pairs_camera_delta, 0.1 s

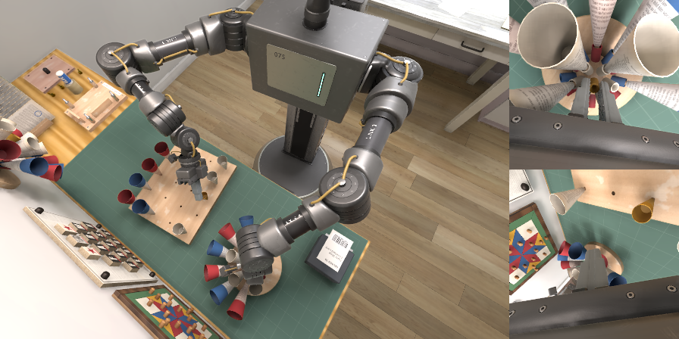R -191 93 808, 11 91 39, 31 -41 86, 0. L -4 315 784, -3 40 91, -3 -92 40, 14. Base. Camera 925, -7 -40 -91

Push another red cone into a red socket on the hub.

R: position x=-52 y=-4 z=-3 rotation rx=+8.4 ry=+4.1 rz=+4.7 | L: position x=-1 y=-1 z=+1 rotation rx=+0.2 ry=+0.0 rz=+0.2 grip=-5 | base forward=+0 left=+0 turn_left=+0.0
